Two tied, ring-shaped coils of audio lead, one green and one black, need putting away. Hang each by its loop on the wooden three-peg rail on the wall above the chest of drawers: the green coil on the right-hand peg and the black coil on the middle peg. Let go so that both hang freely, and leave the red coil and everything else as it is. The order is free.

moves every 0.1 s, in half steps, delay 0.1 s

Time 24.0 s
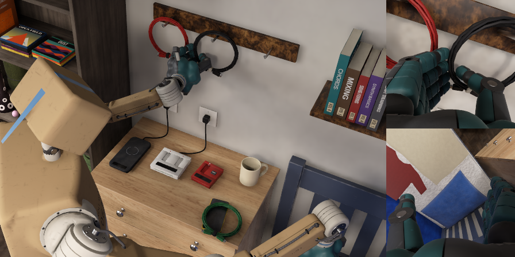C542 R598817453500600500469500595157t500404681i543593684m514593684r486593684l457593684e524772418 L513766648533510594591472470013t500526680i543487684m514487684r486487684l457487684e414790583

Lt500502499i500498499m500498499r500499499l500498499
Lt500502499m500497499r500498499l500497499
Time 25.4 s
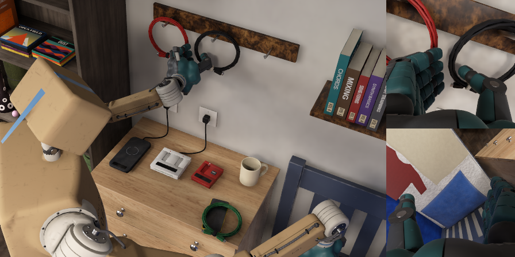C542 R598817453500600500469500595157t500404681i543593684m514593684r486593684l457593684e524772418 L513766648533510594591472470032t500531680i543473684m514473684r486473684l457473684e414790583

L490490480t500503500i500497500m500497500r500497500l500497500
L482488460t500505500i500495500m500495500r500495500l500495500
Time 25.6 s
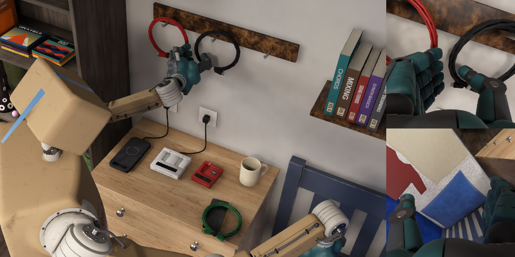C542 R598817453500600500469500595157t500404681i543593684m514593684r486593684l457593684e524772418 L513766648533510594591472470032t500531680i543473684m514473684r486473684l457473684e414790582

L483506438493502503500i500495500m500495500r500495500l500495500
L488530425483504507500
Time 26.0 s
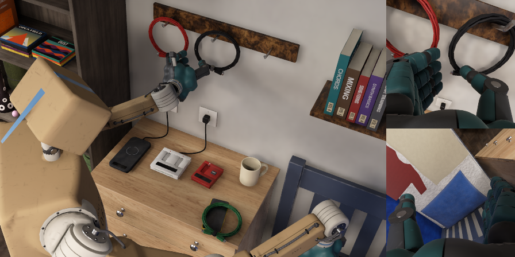C542 R598817453500600500469500595157t500404681i543593684m514593684r486593684l457593684e524772418 L510770634535519592592473471041t500535680i543468684m514468684r486468684l457468684e415797575

L518570437469508515500
L519572440468508517500
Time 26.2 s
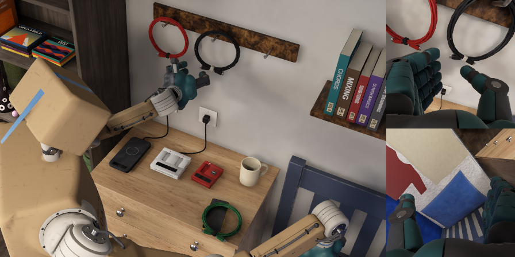C542 R598817452500600500469500595157t500404681i543593684m514593684r486593684l457593684e524772418 L512778627536531588592474471042t500535680i543468684m514468684r486468684l457468684e419800570

L518570441467508515500
L518568441467508515500
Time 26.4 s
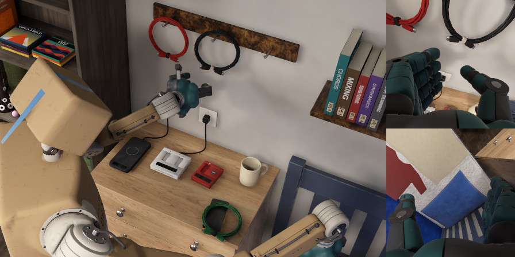C542 R598817453500600500469500595157t500404681i543593684m514593684r486593684l457593684e524772418 L514786621536543583593477472042t500535680i543468684m514468684r486468684l457468684e422802566

L517570438468508517500
L518570437468508517500
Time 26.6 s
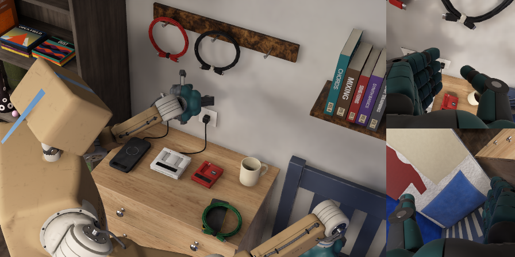C542 R598817453500600500469500595157t500404681i543593684m514593684r486593684l457593684e524772418 L516794614535555576594479472042t500535680i543468684m514468684r486468684l457468684e425804562

L518568437468508517500
L517568436468510517500
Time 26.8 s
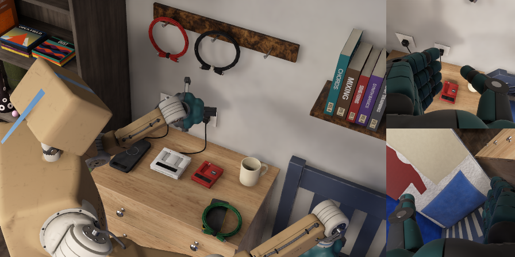C542 R598817453500600500469500595157t500404681i543593684m514593684r486593684l457593684e524772418 L518801609534563570594480472042t500535680i543468684m514468684r486468684l457468684e427805560

L516568433468510517500
L515566432468510517500
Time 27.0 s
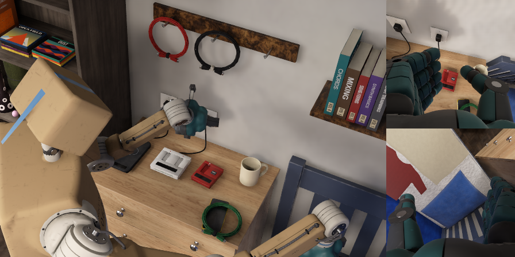C542 R598817453500600500469500595157t500404681i543593684m514593684r486593684l457593684e524772418 L521811600532575558594484470042t500535680i543468684m514468684r486468684l457468684e432806555

L513566431468508517500
L513566431468508517500
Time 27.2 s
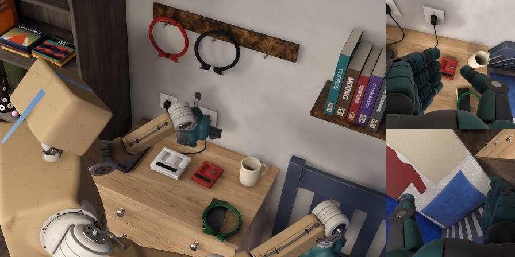C542 R598817453500600500469500595157t500404681i543593684m514593684r486593684l457593684e524772418 L522819593528583548594486469042t500535680i543468684m514468684r486468684l457468684e435807552

L513564428468510517500
L511564427468510517500
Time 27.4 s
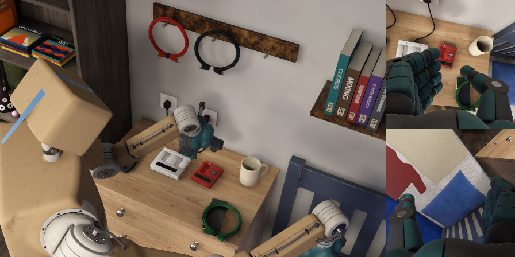C542 R598817453500600500469500595157t500404681i543593684m514593684r486593684l457593684e524772418 L524827585524590537594488468042t500535680i543468684m514468684r486468684l457468684e438807549

L508564427470510518500
L508564427471510516500
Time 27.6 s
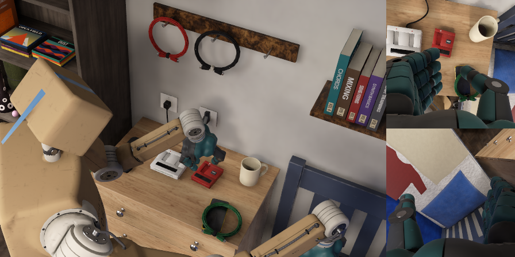C542 R598817453500600500469500595157t500404681i543593684m514593684r486593684l457593684e524772418 L525834577519595526593491466042t500535680i543468684m514468684r486468684l457468684e440807546

L508562424469508515500
L505558427471508516500
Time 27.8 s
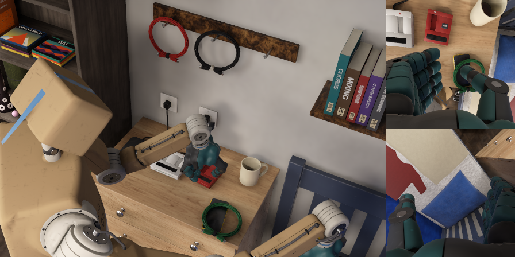C542 R598817453500600500469500595157t500404681i543593684m514593684r486593684l457593684e524772418 L526842568513598515593493463042t500535680i543468684m514468684r486468684l457468684e443807544

L503546441476508512500
L502532457483506507500
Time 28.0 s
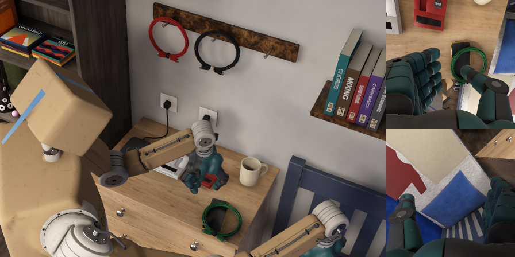C542 R598817452500600500469500595157t500404681i543593684m514593684r486593684l457593684e524772418 L527848560507600504592495461042t500535680i543468684m514468684r486468684l457468684e445807542

L498514476490502503500
hold
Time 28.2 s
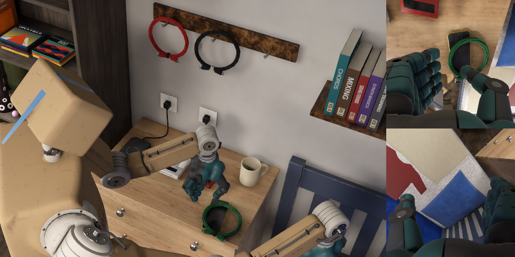C542 R598817452500600500469500595157t500404681i543593684m514593684r486593684l457593684e524772418 L527851557505600499592495460042t500535680i543468684m514468684r486468684l457468684e445807541

hold
hold
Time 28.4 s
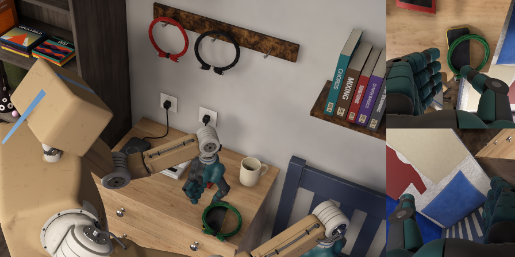C542 R598817452500600500469500595157t500404681i543593684m514593684r486593684l457593684e524772418 L527852556505600498592495460042t500535680i543468684m514468684r486468684l457468684e446807541

hold
hold
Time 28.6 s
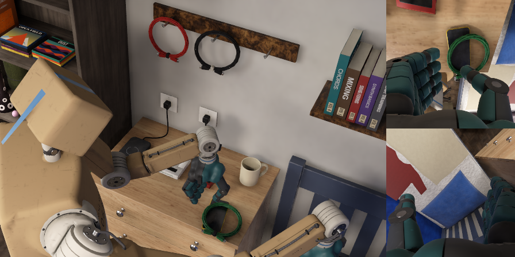C542 R598817452500600500469500595157t500404681i543593684m514593684r486593684l457593684e524772418 L527852556505600498592494460042t500535680i543468684m514468684r486468684l457468684e445807541

L499500502
hold
L499498502
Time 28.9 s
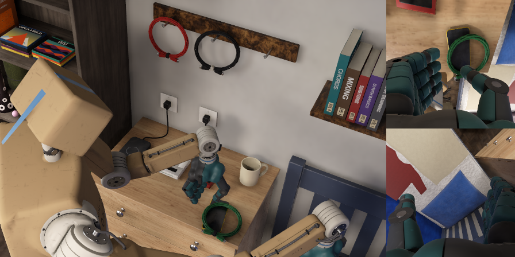C542 R598817452500600500469500595157t500404681i543593684m514593684r486593684l457593684e524772418 L527852556505600498592494460042t500535680i543468684m514468684r486468684l457468684e445807541

hold
hold
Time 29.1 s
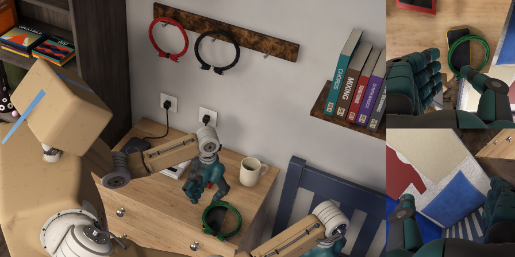C542 R598817452500600500469500595157t500404681i543593684m514593684r486593684l457593684e524772418 L528852557505600498592494460042t500535680i543468684m514468684r486468684l457468684e446807541

hold
L495518494
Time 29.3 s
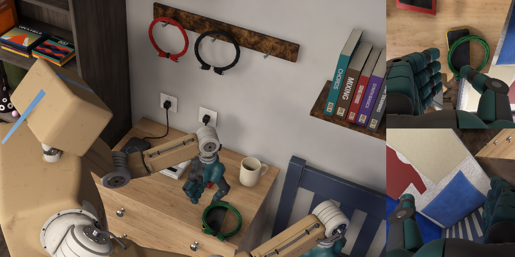C542 R598817452500600500469500595157t500404681i543593684m514593684r486593684l457593684e524772418 L528852557505600498592494460042t500535680i543468684m514468684r486468684l457468684e446807541

L493540490t500494498i500503499m500503499r500503499l500503499
L490558490t500498500i500503500m500503500r500503500l500503500
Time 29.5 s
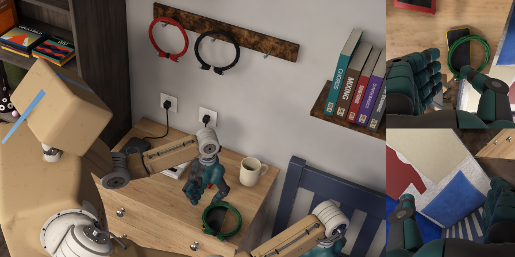C542 R598817452500600500469500595157t500404681i543593684m514593684r486593684l457593684e524772418 L527857556505600498592495460041t500535680i543468683m514468683r486468683l457468683e444808540

L493564493500500500500t500495499
L495560494t500488497i500505499m500505499r500505499l500505499
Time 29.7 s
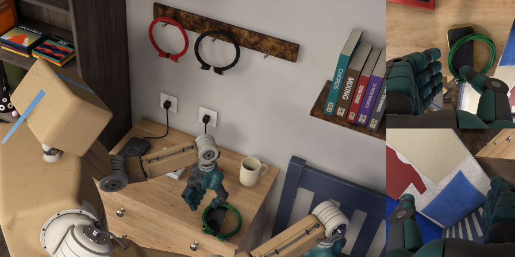C542 R598817452500600500469500595157t500404681i543593684m514593684r486593684l457593684e524772418 L526864555505600498592495460037t500533680i543470683m514470683r486470683l457470683e443809538

L496550495t500499500i500501500m500501500r500501500l500501500
L495540496t500493498i500504499m500504499r500504499l500504499
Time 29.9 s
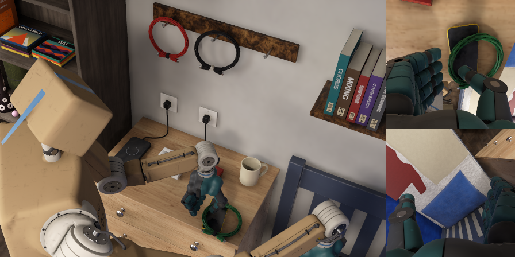C542 R598817452500600500469500595157t500404681i543593684m514593684r486593684l457593684e524772418 L526870554504600498592495460030t500528678i543472683m514472683r486472683l457472683e443809537

L496532499t500504502i500499501m500499501r500499501l500499501
L497522500
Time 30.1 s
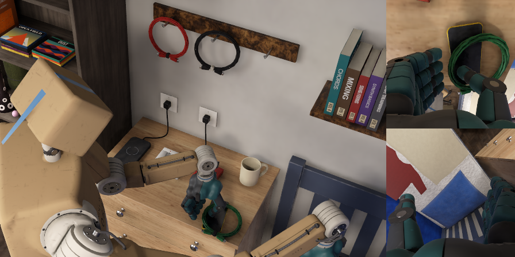C542 R598817452500600500469500595157t500404681i543593684m514593684r486593684l457593684e524772418 L526875554505600498592495460029t500527678i543473683m514473683r486473683l457473683e442809536

L498512499
Lt500506502i500499500m500499500r500499500l500499500
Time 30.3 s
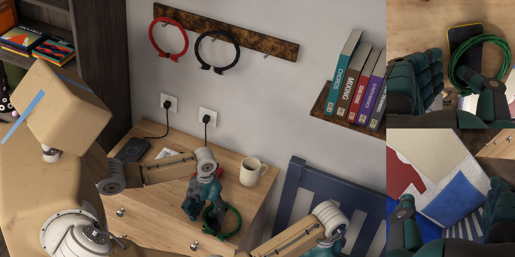C542 R598817452500600500469500595157t500404681i543593684m514593684r486593684l457593684e524772418 L526875554506600498591494460030t500527678i543472684m514472684r486472684l457472684e442809536

Lt500507503
Lt500508503
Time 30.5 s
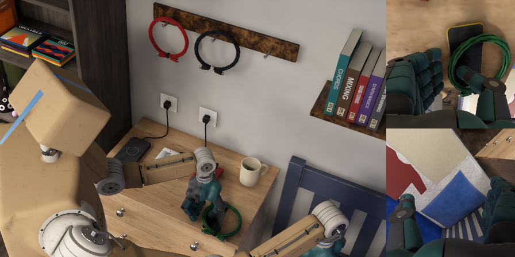C542 R598817452500600500469500595157t500404681i543593684m514593684r486593684l457593684e524772419 L526875554506600497591493460030t500527678i543471684m514471684r486471684l457471684e442809536

Lt500509503
L496510499t500510504
L496506499t500511504
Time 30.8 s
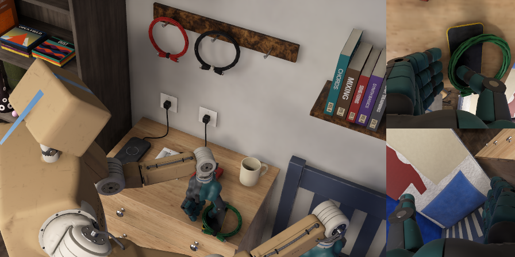C542 R598817452500600500469500595157t500404681i543593684m514593684r486593684l457593684e525771419 L526875554506600497591493460030t500527679i543471684m514471684r486471684l457471684e442809536

L496502499t500512504
L497502498t500512503
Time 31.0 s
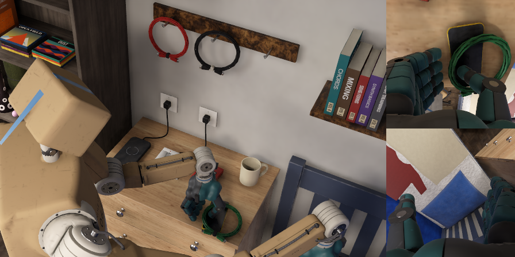C542 R598817452500600500469500595157t500404681i543593684m514593684r486593684l457593684e525772419 L526874555506600497591493460033t500530680i543471684m514471684r486471684l457471684e442809537

hold
Lt500509502
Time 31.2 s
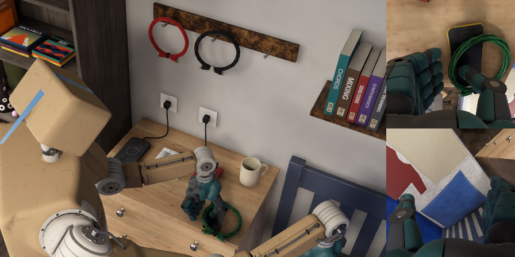C542 R598817452500600500469500595157t500404681i543593684m514593684r486593684l457593684e525772419 L526874555506600497591494460036t500533681i543471684m514471684r486471684l457471684e442809536

L497504498
Lt500500501i500503500m500503500r500503500l500503500
Lt500494500i500505500m500505500r500505500l500505500
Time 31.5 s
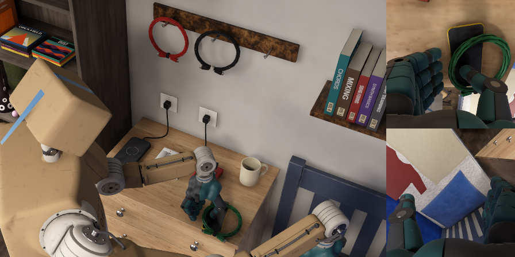C542 R598817452500600500469500595157t500404681i543593684m514593684r486593684l457593684e524772418 L526874555506600498591493460038t500535681i543471684m514471684r486471684l457471684e442809536

Lt500493499i500505500m500505500r500505500l500505500
Lt500493499i500505500m500505500r500505500l500505500
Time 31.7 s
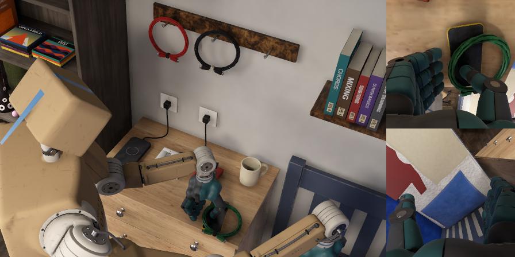C542 R598817452500600500469500595157t500404681i543593684m514593684r486593684l457593684e524772418 L526874554506600497591493460034t500533681i543473684m514473684r486473684l457473684e442809536

Lt500493499i500505500m500505500r500505500l500505500
Li500505500m500505500r500505500l500505500
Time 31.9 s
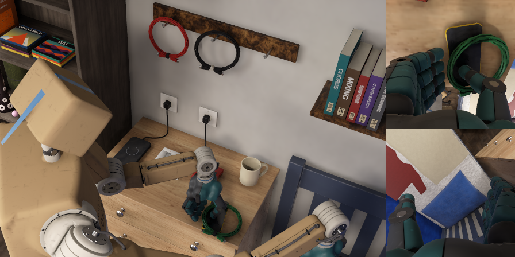C542 R599817452500600500469500595157t500404681i543593684m514593684r486593684l457593684e524772418 L527874554506600497591493460028t500531681i543477684m514477684r486477684l457477684e442809536

Lt500494500i500505500m500505500r500505500l500505500
Lt500494500i500505500m500505500r500505500l500505500
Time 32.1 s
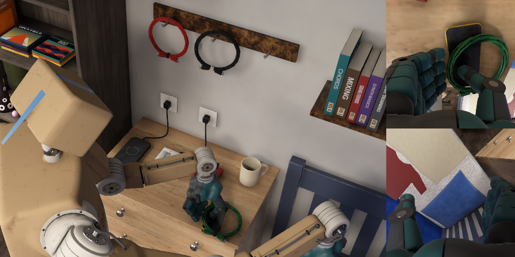C542 R598817452500600500469500595157t500404681i543593684m514593684r486593684l457593684e524772418 L527874554506600497591493460023t500529681i543480684m514480684r486480684l457480684e442809536

Li500505500m500505500r500505500l500505500
Lt500494500i500505500m500505500r500505500l500505500
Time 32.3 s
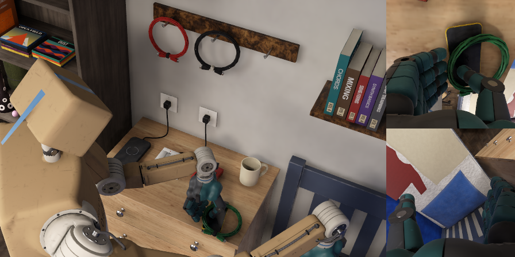C542 R598817452500600500469500595157t500404681i543593684m514593684r486593684l457593684e524772418 L527874554506600497591493460019t500527681i543483684m514483684r486483684l457483684e442809536

Lt500494500i500505500m500505500r500499500l500505500
Lt500494500i500505500m500505500r500498500l500505500
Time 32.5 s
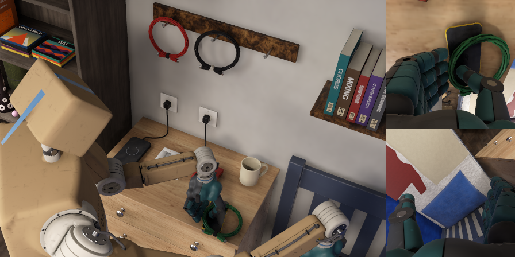C542 R598817452500600500469500595157t500404681i543593684m514593684r486593684l457593684e524772418 L527874554506600497591493460015t500526681i543485684m514485684r486485684l457485684e442809536

Lt500494500i500505500m500505500l500505500
Lt500499499i500506500m500501500l500506500
hold
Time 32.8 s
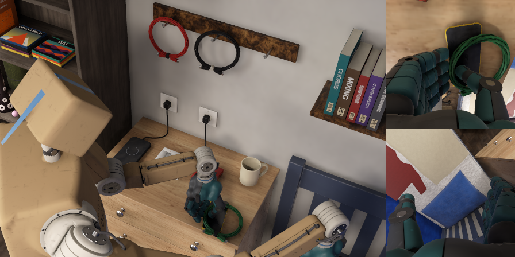C542 R598817452500600500469500595157t500404681i543593684m514593684r486593684l457593684e524772418 L527874554506600497591493460012t500525681i543487684m514487684r486487684l457487684e442809536

Lt500489496i500504498m500504498r500504498l500504498
Lt500479492i500508497m500508497r500508497l500508497
Lt500471488i500511495m500511495r500511495l500511495
hold
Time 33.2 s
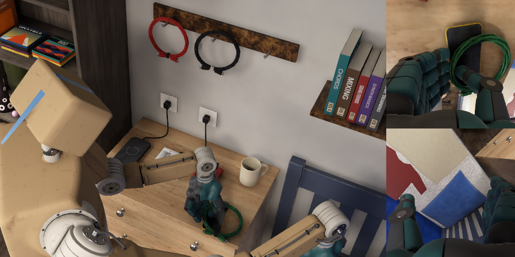C542 R598817452500600500469500595157t500404681i543593684m514593684r486593684l457593684e524772418 L527874554506600497591493460009t500523680i543488683m514488683r486488683l457488683e442809536

Lt500474489
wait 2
L494486498
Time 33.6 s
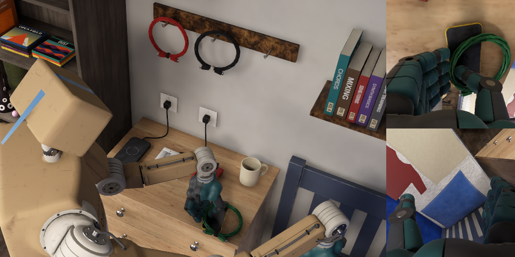C542 R598817452500600500469500595157t500404681i543593684m514593684r486593684l457593684e524772418 L527874554506600498591493460008t500523680i543489683m514488683r486488683l457489683e442809536

L495466496500500500500
L500434497502502497500
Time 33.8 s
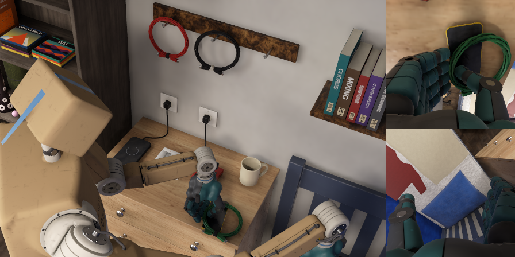C542 R598817452500600500469500595157t500404681i543593684m514593684r486593684l457593684e524772418 L526873554505600498592494460008t500523680i543489683m514488683r486488683l457489683e442810536

L502412501505502496500
L510406517513500492500
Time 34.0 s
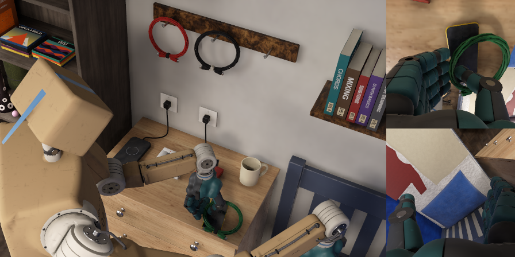C542 R598817453500600500469500595157t500404681i543593684m514593684r486593684l457593684e524772418 L526865554507600499591493460008t500523680i543489683m514488683r486488683l457489683e442810536

L519408536524502488500
L525410545528502485500
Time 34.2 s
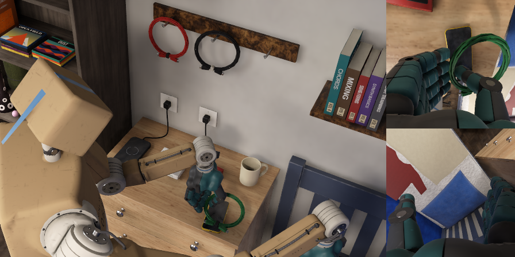C542 R598817452500600500469500595157t500404681i543593684m514593684r486593684l457593684e524772418 L528855557511599505591492459008t500523680i543489683m514488683r486488683l457489683e443809536

L526410546529502484500
L523410546532502483500
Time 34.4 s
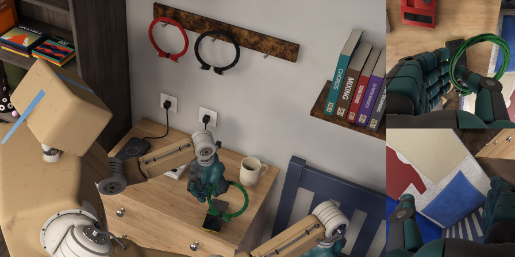C542 R598817452500600500469500595157t500404681i543593684m514593684r486593684l457593684e524772418 L531846562516597516590492457008t500523680i543489683m514488683r486488683l457489683e444809537

L519410546532502483500
L518410543531500481500
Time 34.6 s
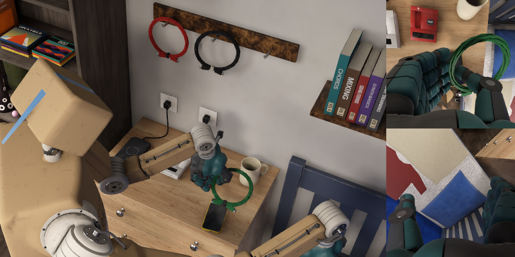C542 R598817452500600500469500595157t500404681i543593684m514593684r486593684l457593684e524772418 L533839566521595524589491456008t500523680i543489683m514488683r486488683l457489683e445808536

L518410543531500481500
L516410543532502483500
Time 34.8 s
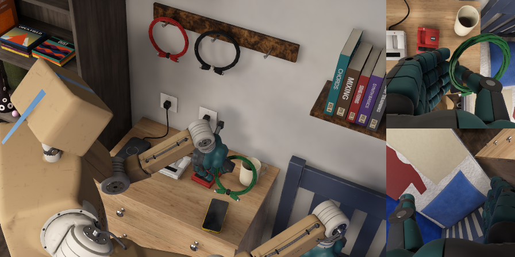C542 R598817452500600500469500595157t500404681i543593684m514593684r486593684l457593684e524772418 L536827573529588537588490454008t500523680i543489683m514488683r486488683l457489683e446808536

L516408543532502483500
L514408542533500482500
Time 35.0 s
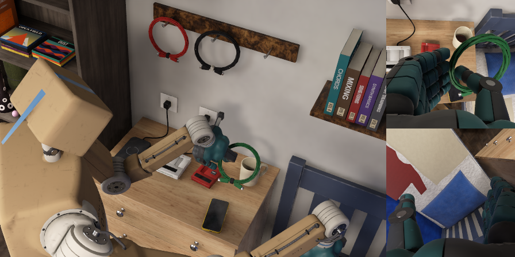C542 R598817452500600500469500595157t500404681i543593684m514593684r486593684l457593684e524772418 L538817578534581547587491452008t500523680i543489683m514488683r486488683l457489683e447807536

L514408539533500482500
L510408537533500482500
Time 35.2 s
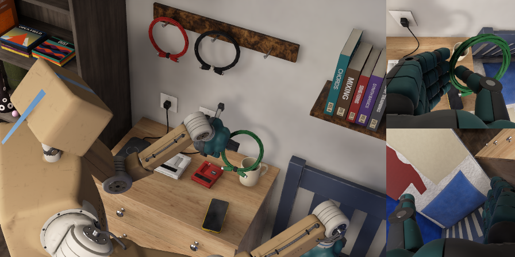C542 R598817452500600500469500595157t500404681i543593684m514593684r486593684l457593684e524772418 L540807583540573556586491451008t500522680i543488683m514488683r486488683l457489683e448807536

L509406536533500482500
L509406536533500482500
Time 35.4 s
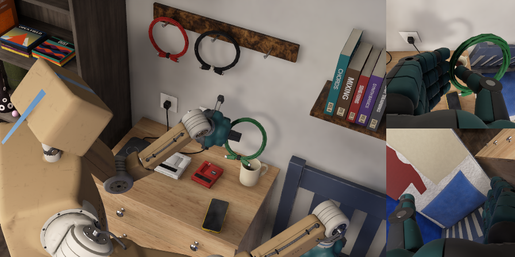C542 R598817452500600500469500595157t500404681i543593684m514593684r486593684l457593684e524772418 L542797587544563564586491449008t500522680i543488683m514488683r486488683l457489683e449806536

L509406536533500482500
L507406532532500483500
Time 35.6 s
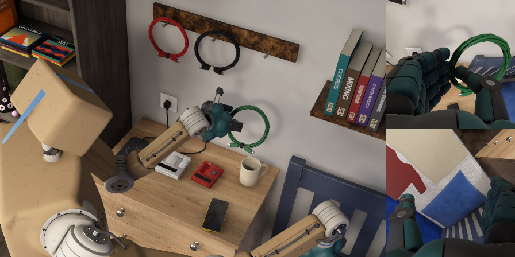C542 R598817452500600500469500595157t500404681i543593684m514593684r486593684l457593684e524772418 L543787592548552571585492448008t500522680i543488683m514488683r486488683l457489683e450806537

L506406529532500483500
L506406529533500482500
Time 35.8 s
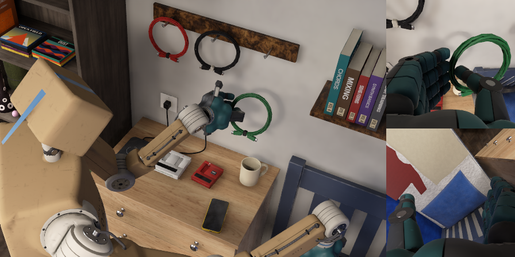C542 R598817453500600500469500595157t500404681i543593684m514593684r486593684l457593684e524772418 L545777595551540576585494447008t500522680i543488683m514488683r486488683l457489683e450805538

L503406530534500483500
L505406531533498485500
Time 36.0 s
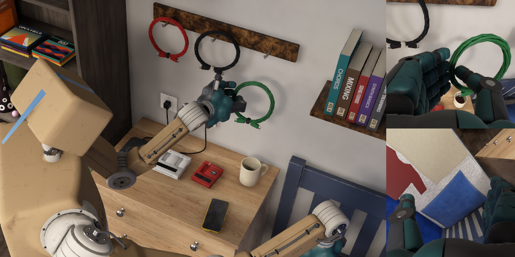C542 R598817452500600500469500595157t500404681i543593684m514593684r486593684l457593684e524772418 L546767599553527580584495446008t500522680i543488683m514488683r486488683l457489683e451804541

L507410532533498485500
L506428529527498487500
